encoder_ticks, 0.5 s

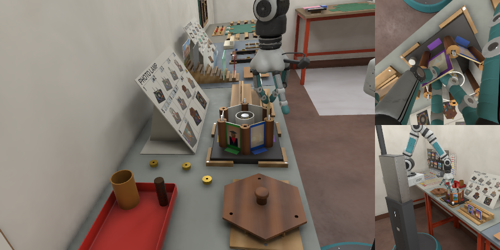R joints 52 17 132 0 31 -33, 296 -302 165, 0 0 -100, 94 -33 0, 1, tips 0 -8 147, 108 -35 134, 6 6 148, -6 7 148, -109 -36 132. Torso joints 749. Base. Camera 608 387 502, -8 -87 -48, -98 15 -12
2641,2239,3550,2051,2402,1673,1,0,-8,147,108,-35,134,6,6,148,-6,7,148,-109,-36,132,749,0,0,2048

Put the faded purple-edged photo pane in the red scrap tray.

2536,2125,3549,1992,2481,1702,0,0,6,138,101,-33,139,-4,-7,140,3,-4,138,-99,-32,140,749,0,0,2048
